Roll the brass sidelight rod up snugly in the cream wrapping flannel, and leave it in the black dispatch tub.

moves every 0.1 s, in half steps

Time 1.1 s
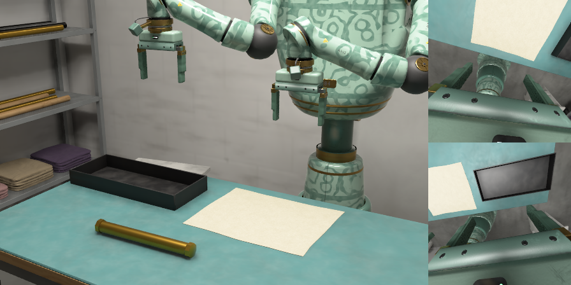C518 R466572611500600500411500546110e531547613 L554594584499600501411499547110e622562572

hold
hold
R498498504504496502500
R495496506507490504500
R488494510512484507500
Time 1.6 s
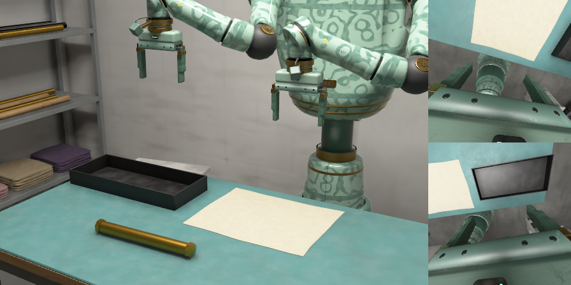C518 R465572612498600504409497542110e531547613 L554594584499600501411499547110e622562572

R483490511518478509500
R476486515523472512500e495502502
R471480516527466514500e496500500
R464472517535460516500e495502502 L502498501
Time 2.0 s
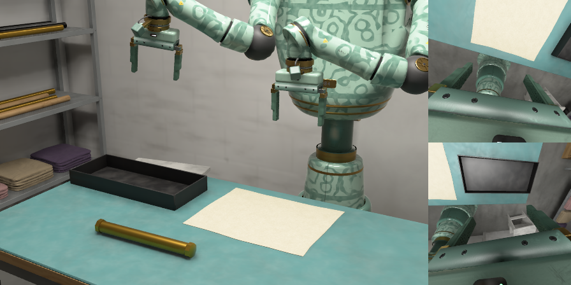C518 R459569615487597519403483520110e530548614 L554594584499600501411499547110e622562572

R456464515540454519500e493506505
R449456511545448521500e492508507
R444446504553444523500e492510507
R437432494559442526500e492512507
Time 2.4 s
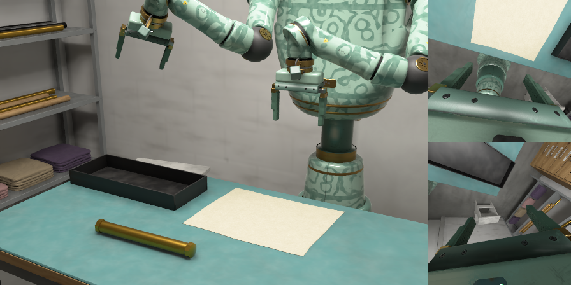C518 R450561616466585539406471481110e529549615 L554594584499600501411499547110e622562572

R433420481564438529500e489512508
R432408462571436533500e490514511
R437396440579434535500e490514511
R447390416584434537500e490516511
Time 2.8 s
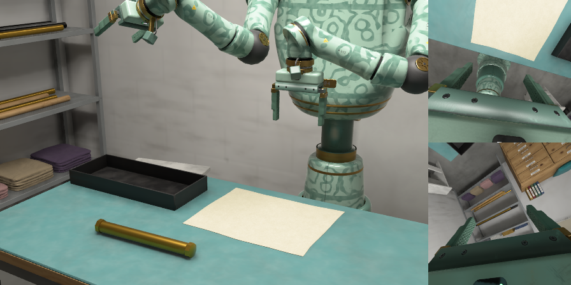C518 R435539606425544549438481424110e526551616 L554594584499600501411499547110e622562572

R460388386590432540500e489516512
R480392358595432543500e490518515
R504400333599434548500e488518514
R533414312603436554500
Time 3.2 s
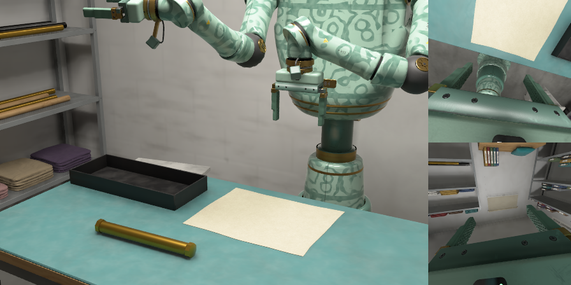C518 R432518576402492519479530407110e524553618 L554594584499600501411499547110e622562572

R560432295609438559500
R588452289613442568500
R612472292616448579500e466508518
R627496305617456591500e455500517
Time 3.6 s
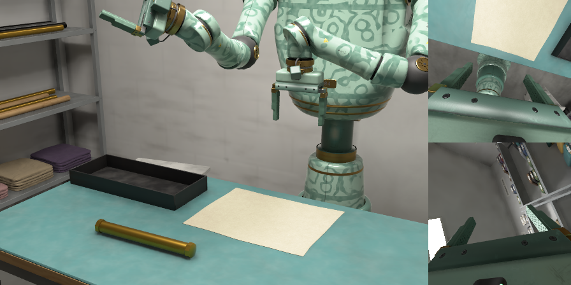C518 R451510533422454459478583449110e519555621 L554594584499600501411499547110e622562572

R634520322618462603500e445490514
R633548346615468612500e440480511
R623572373609470618500e437468508
R607594400600470616500
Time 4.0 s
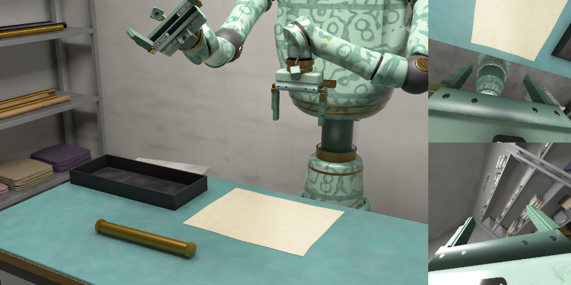C518 R475519505467461414427568498110e508551622 L554594584499600501411499547110e622562572

R592608428590468608500e450450496
R573614455584466598500e458444494
R558614481579464591500
R538608504573462581500
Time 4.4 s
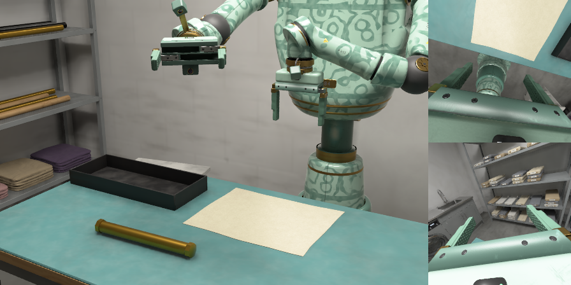C518 R492545495504515401400494495110e500540621 L554594584499600501411499547110e622562572

R517600523568464572500e481442488
R495588540566466568500e483440489
R474574554562468562500e487442491
R458560564559470556500e494448490
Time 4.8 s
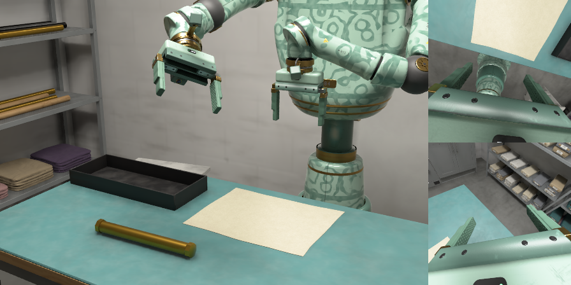C518 R489563504508560420417460461110e497529619 L554594584499600501411499547110e622562572

R446544569554474548500e493452492
R440530572549478544500e491456495
R435518572545480539500e492460498
R437506569541482533500e499466497
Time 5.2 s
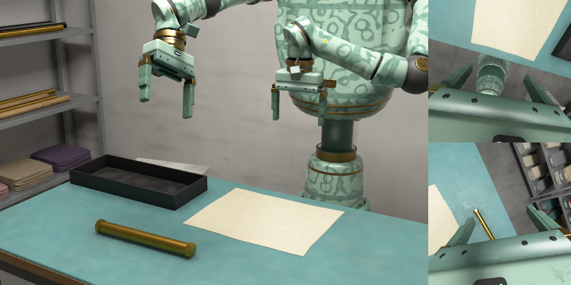C518 R476569518497584445439455434110e495521619 L554594584499600501411499547110e622562572

R441498564537486528500e498468495
R450494557533488524500e499472497
R455490551528490519500e501476498
R465490540522492514500e504482497
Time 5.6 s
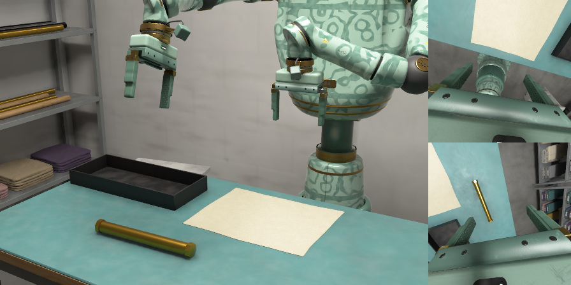C518 R466568529487592464452462421110e494515618 L554594584499600501411499547110e622562572

R473490531517496511500
R483492520510498507500
R492494511505498503500
R497498505
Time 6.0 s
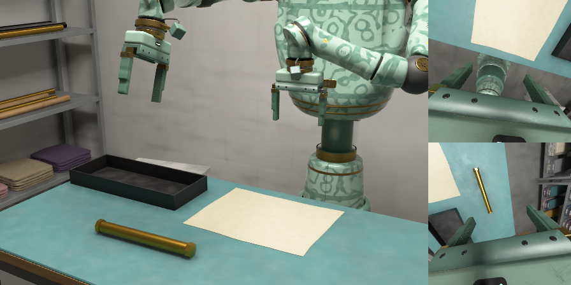C518 R462566533484594470456466417110e494513618 L554594584499600501411499547110e622562572

hold
hold
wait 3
R502498501
hold
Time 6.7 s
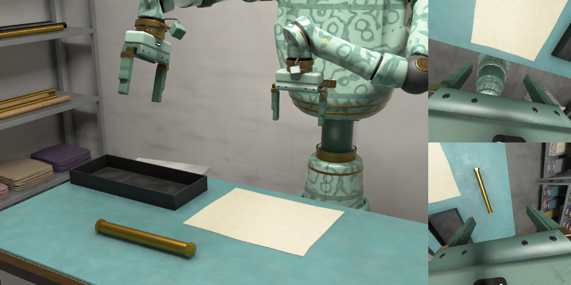C518 R462566533484594470455466417110e494513618 L554594584499600501411499547110e622562572

hold
hold
R501500503499500502465 L508484455500526500490e515470467
L517466407500550500480e528442442
L523456379501562498500e535432437
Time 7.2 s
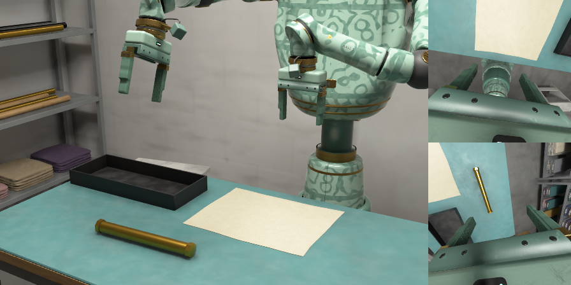C518 R462566534483594469456465417110e493513619 L556591575499600501421499561090e624557566

L525456380501562498490e528448456
L523456383500562500500e521460468
L521456387500562500490e516460474
L522458385498562499500e508458477
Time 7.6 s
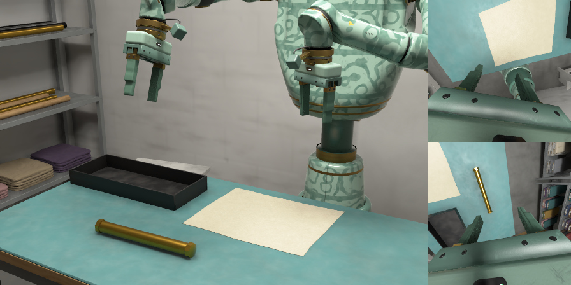C518 R462567533484594470456465417076e493513619 L560583553499600501450499586070e629547558

L523458383498564499490e502458479
L523458383498564499500
R499498502 L522456385501562498490e485454485
L522456385498562499500
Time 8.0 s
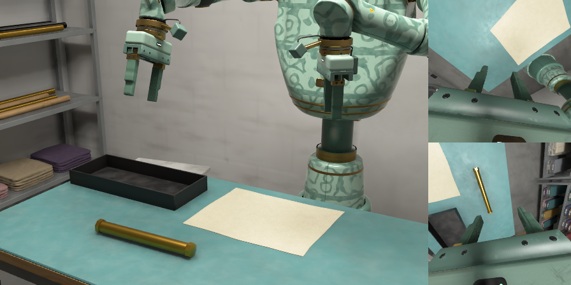C518 R462567533484594470456465417075e493513619 L565573526500600501498499600050e628538555

L522454385498562499490
L519460395498558499500
L517462403498554499500
L515472429498540499500
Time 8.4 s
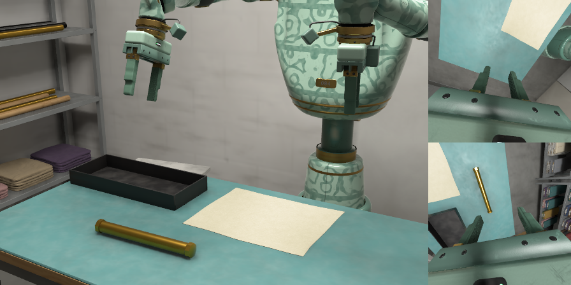C518 R462566533484594470456465417075e493513619 L569564504499600501538499592040e618526554

L507486465498522499500
L500496491
hold
hold
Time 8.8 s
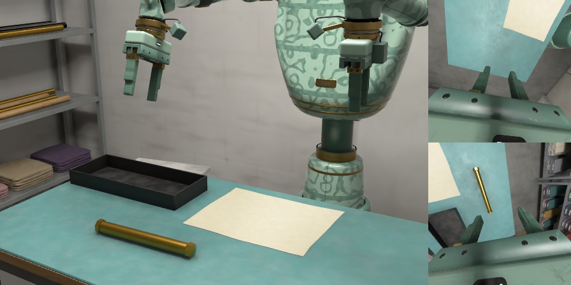C518 R462566533484594470456465417075e493513619 L570562499500600501547499588040e614521555

R502500501 L502502501
R502508501e504512497 L502508501e503514499
R500518500e501526498 L502518501e501526498
R500528500e496538500 L499528502e499538497
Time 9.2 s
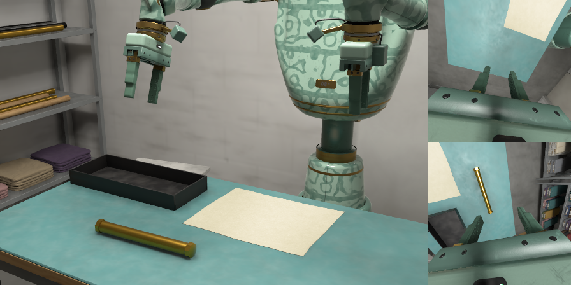C518 R462568533484594470456466417075e493516619 L570564499500600500547500588040e615523555

R499536502502502501500e490546502 L500538500e500546496
R499542502e490554502 L498542499e501552494
R500550500500500500500e488562501 L500550500e503560495
R500552500e487562502 L499552502e503562495
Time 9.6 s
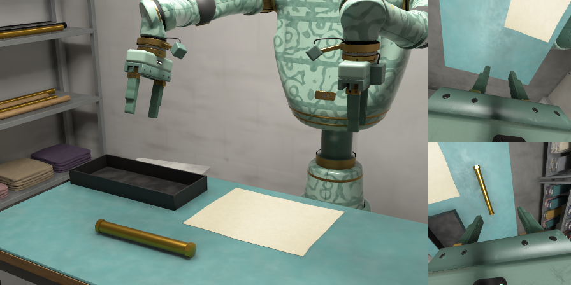C518 R462576533483594470455466417075e491527619 L570572499500600500547500588040e615534554

R500546500e487556502 L500546500e504556493
R499544502e487554502 L502544501e504554493
R502540501e487550502 L502542501e504550493
R502538501e488546501 L499540502e504548493
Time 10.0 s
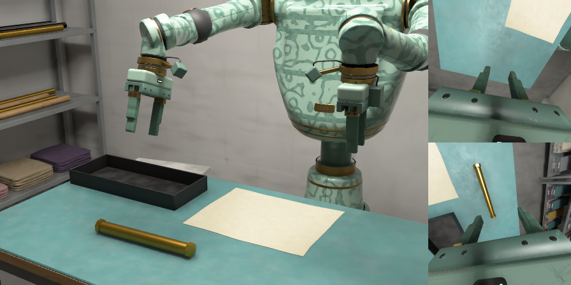C518 R462587533483594470455466417075e488538620 L570583499500600500547500588040e616546552

R502538501e488546501 L499536502e502548492
R499536502e488546501 L500534500e503546490
R499536502e487546500 L502534501e506546489
R502536501e487546500 L502536501e506546489
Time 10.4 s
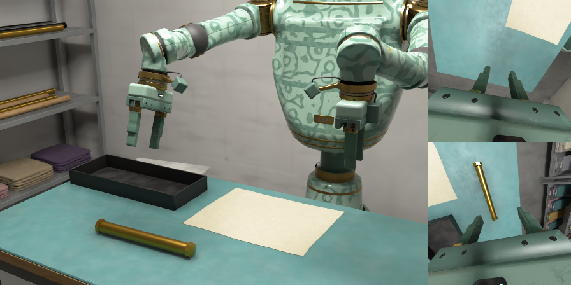C518 R462595533484594470455466417075e485548620 L570591499500600500547500588040e617555551

R502538501e488548501 L502540501e506548489
R499540502e488548501 L500540500e506546489
R500536500e488546498 L499536502e506544489
R502536501e488546498 L500534500e507544488
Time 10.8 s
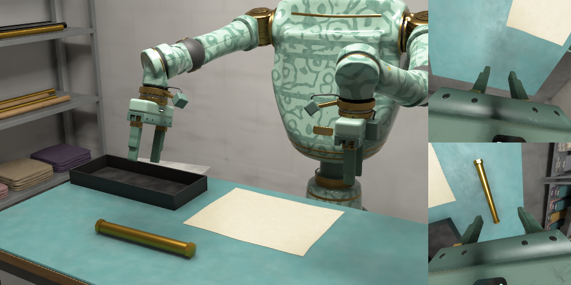C518 R462603533484594470455466417075e483558621 L570599499500600500547500588040e618565549

R502536501e487548500 L500536500e507544486
R500540500e487552500 L500542500e509548487
R500540500e488552498 L500542500e510548485
R501544503e487552500 L502542501e513546484
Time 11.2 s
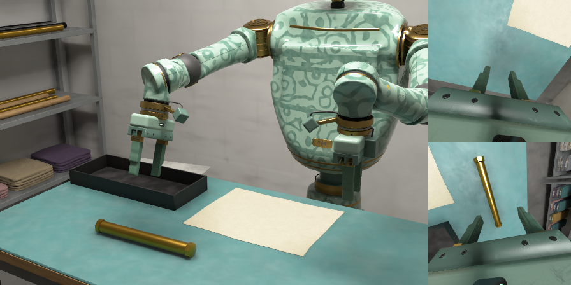C518 R462612533483594470455466417075e480568621 L570608499500600500547500588040e620575546

R501538503e487548500 L502536501e513540484
R501534503e488546498 L501536503e511538483
R500536500e488546498 L499536502e511538483
R500538500e486548497 L499538502e512538481
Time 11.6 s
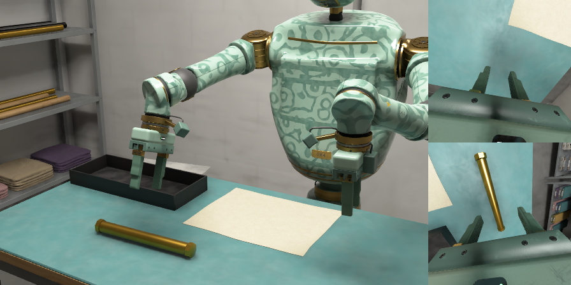C518 R462619533483594470455466417075e477578621 L570615499500600500547500588040e623583543

R500538500e486550497 L502538501e515538481
R502538501e486552497 L502540501e516536482
R501540503e486552497 L502540501e517534480
R501540503e485552499 L500538500e517532480
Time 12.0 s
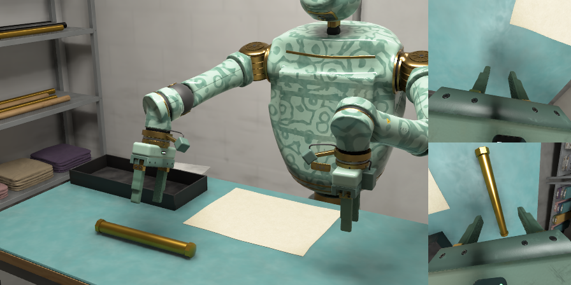C518 R462628533483594470455466417075e474589621 L570624499500600500547500588040e626591539

R499534502e483550498 L502534501e518528478
R502524501e484546496 L502526501e517522475
R502516501e488534496 L501516503e515512481
Re494518499 L501506503e512500490
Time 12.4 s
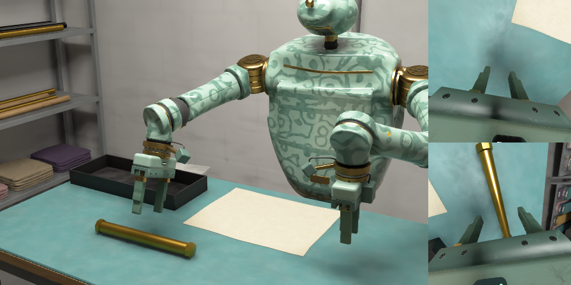C518 R462634533483594470456466417075e471598620 L570630499500600500547500588040e630596534

R501498503 L501498503499500502500e506492497
hold
L502502501500500500500
hold
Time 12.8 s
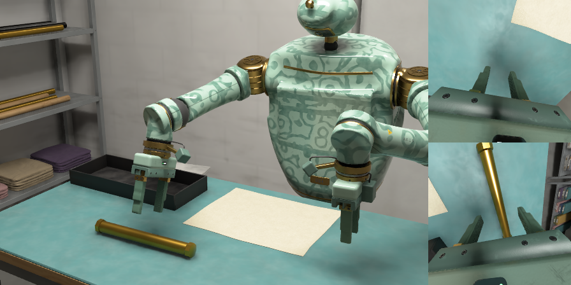C518 R462634533483594470456466417075e471598620 L570630499500600500547500588040e631594534

hold
R497522494500500500481
R493544483500500500471
R492554480
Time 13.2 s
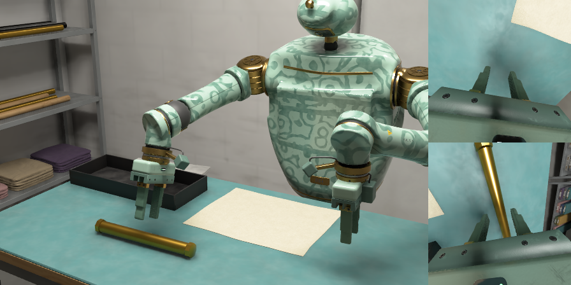C518 R461639532484594470455466417046e472600619 L570630499500600500547500588040e631595534

R493544483498500499496
R493538487
R494534490
R497520494
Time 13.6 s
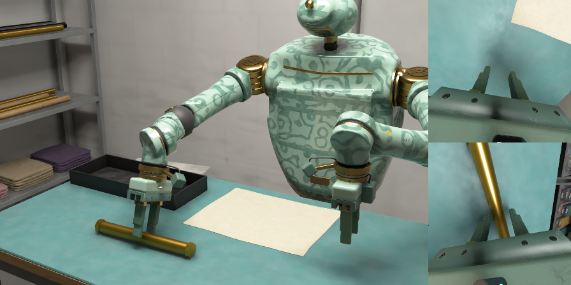C518 R460647529484594470455466417042e475603617 L570630499500600500547500588040e631595534

hold
hold
R500498500499500502460
R500500500500500500460
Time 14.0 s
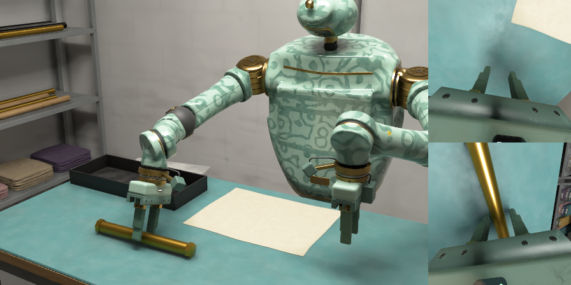C518 R460648528484594470455466417037e476603616 L570630499500600500547500588040e631595534

R502500501500500500463
hold
hold
hold
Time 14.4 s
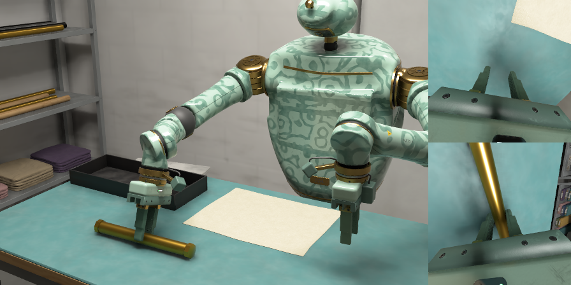C518 R460648528484594470455465417027e476603616 L570630499500600500547500588040e631595534

R504462509
R510426515
R529410518
R550426522
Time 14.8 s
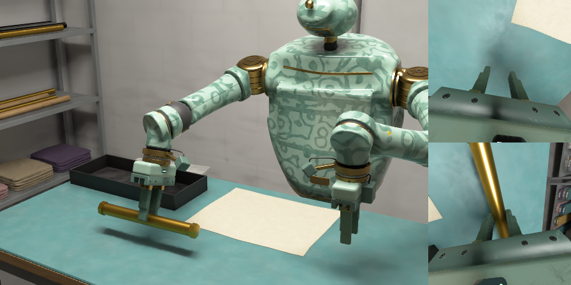C518 R464636531484594469455465418027e473600618 L570630499500600500547500588040e631595534

R583452523
R611476525
R630492528
R636496529
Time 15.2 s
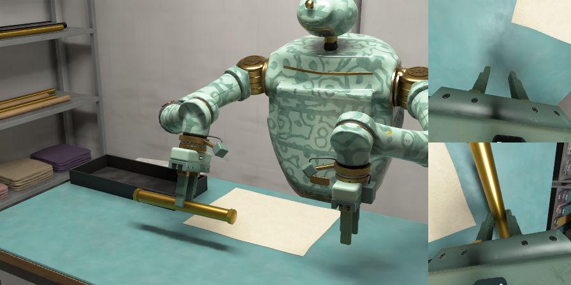C518 R483631535483594469455465418027e472600618 L570631499500600500547500588040e631595534

R636498529
R639498528
R639496528501498498500
R641496529
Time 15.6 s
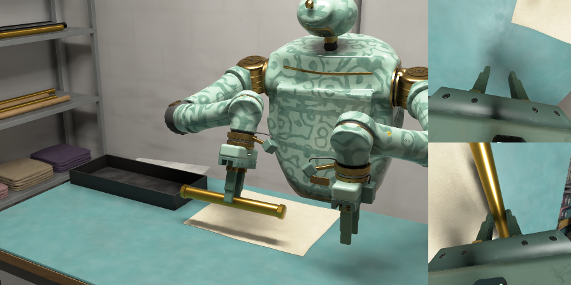C518 R514631541483594470456465417027e477598613 L570630499500600500547500588040e630595534

R638496530
R630496528
R583496519
R534498509
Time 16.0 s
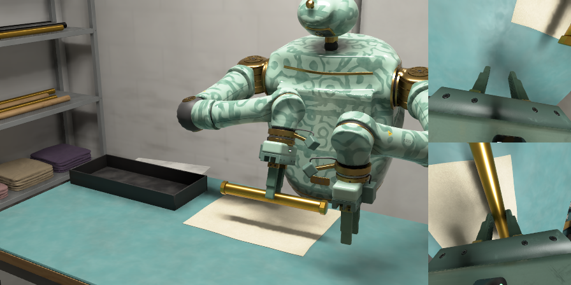C518 R535631545483594470456465417027e486593604 L570630499500600500547500588040e630595534

hold
hold
B499500499
B495497491
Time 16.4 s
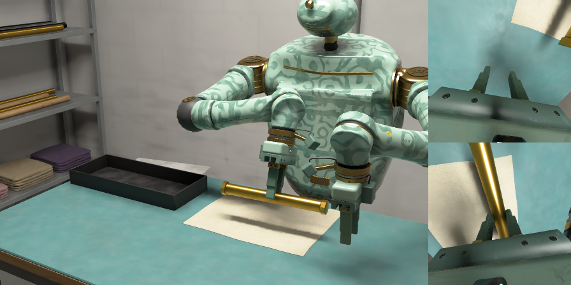C518 R535631546484594470455466417027e487594604 L570631499500600500547500588040e630595534

B488493480
B485491474
B489494481
hold
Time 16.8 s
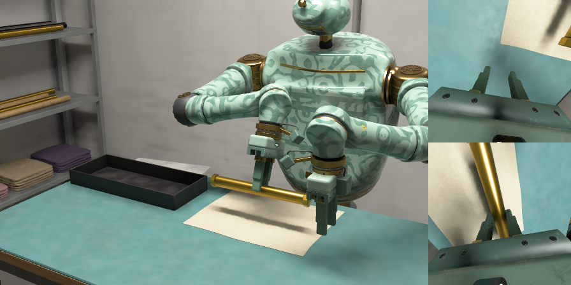C518 R528631556482594470451465420027e483594616 L560630508500600500552500585040e623595538

hold
hold
hold
hold
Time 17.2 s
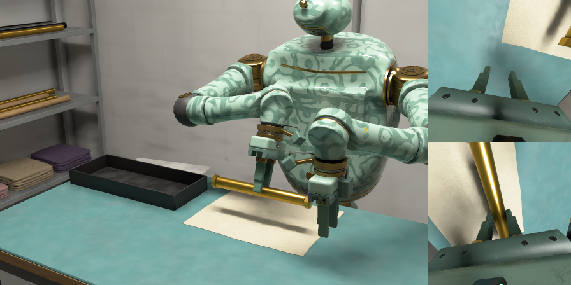C518 R528631555482594471451466420027e483593616 L560630507500600500552500585040e623595537

hold
hold
hold
R501522503
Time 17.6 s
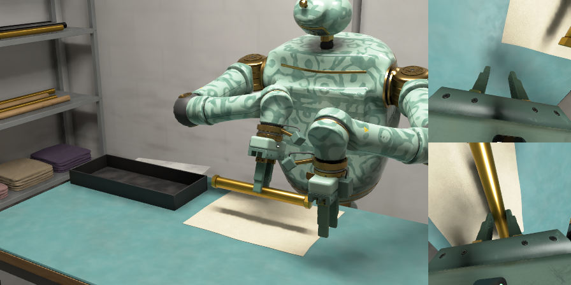C518 R528631555482594471451466420027e483594616 L560631507500600500552500585040e623595538

R500548500
R500564500
R499560502
R499550502
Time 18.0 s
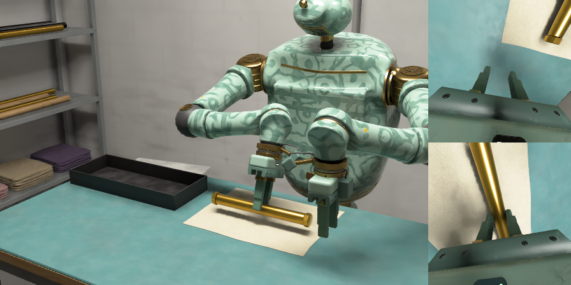C518 R528644555482594471451466420027e484602618 L560631507500600500552500585040e623595538

R499536502
R501518503
R502504501500500500516
R502500501
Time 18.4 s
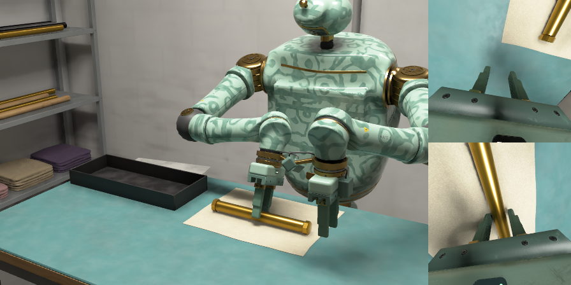C518 R528648555482594471451466420043e485605619 L561630507500600500552500585040e623595538

hold
hold
R503494504
R507466513
